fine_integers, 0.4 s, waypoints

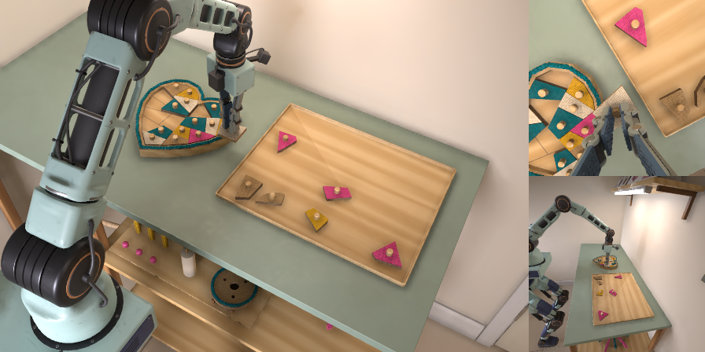R 588 52 104, -1 0 -100, -29 -96 0, 12. Base. Camera -189 -450 974, 58 30 -75, 50 -87 4
58836,5208,10406,-31076,4537,174,1235,0,0,0

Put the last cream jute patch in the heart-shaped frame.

58705,11389,10443,-28230,13632,172,0,-1,-21,0
